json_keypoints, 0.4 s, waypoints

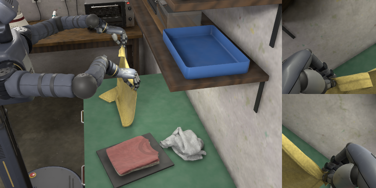R 608 -57 1043, 30 0 -96, 96 0 30, 0, tips 14 39 125, 22 52 126, 2 52 126, -12 47 122, -28 49 109. L 607 252 1131, 30 0 -95, -95 0 -30, 0, tips 14 -39 125, 22 -50 126, 4 -50 125, -12 -47 122, -27 -49 109. Base. Camera 389 -1311 1856, 16 81 -56, 98 -21 -2
{"right": {"points": [572.9, -56.5, 1157.5, 598.9, -56.9, 1039.9, 618.0, -56.9, 1045.8], "thumb": [13.6, 38.9, 124.7], "index": [22.1, 52.2, 126.3], "middle": [2.0, 51.6, 126.5], "ring": [-12.5, 47.1, 122.0], "little": [-28.0, 49.3, 109.4]}, "left": {"points": [571.7, 252.3, 1245.3, 597.8, 252.5, 1127.8, 616.9, 252.4, 1133.7], "thumb": [14.2, -38.9, 125.2], "index": [21.7, -50.0, 125.6], "middle": [4.5, -49.9, 124.8], "ring": [-12.4, -47.0, 122.0], "little": [-27.2, -48.6, 109.4]}, "base": [0.0, 0.0, 0.000]}

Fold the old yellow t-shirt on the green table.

{"right": {"points": [601.7, -56.6, 1130.2, 631.0, -57.0, 1013.4, 650.2, -57.0, 1020.0], "thumb": [18.9, 73.3, 107.6], "index": [18.5, 29.3, 115.3], "middle": [4.4, 41.1, 120.6], "ring": [-12.5, 47.9, 122.0], "little": [-27.8, 49.9, 109.3]}, "left": {"points": [600.7, 251.7, 1218.2, 630.1, 251.9, 1101.4, 649.4, 251.9, 1108.0], "thumb": [19.7, -74.7, 107.5], "index": [18.8, -30.7, 117.0], "middle": [4.9, -41.9, 120.5], "ring": [-12.4, -47.6, 121.9], "little": [-27.1, -48.5, 109.4]}}
